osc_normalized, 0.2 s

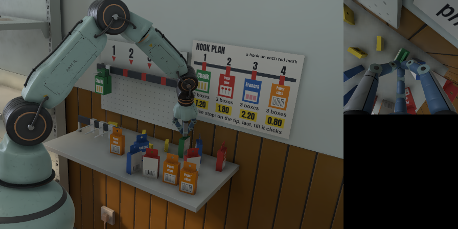R 524 -207 111, 31 13 -94, 8 -99 -11, 0, tips 0 -9 146, 6 4 145, -7 4 145. Base. Camera -575 -799 626, 81 48 -34, 53 -85 6

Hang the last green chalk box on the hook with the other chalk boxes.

[-0.011, -0.002, 0.024, 0.005, -0.005, 0.000, 1.00, 0.000, 0.008, -0.005, -0.005, -0.007, -0.003, 0.007, -0.006, -0.004, 0.000, 0.000, 0.000]
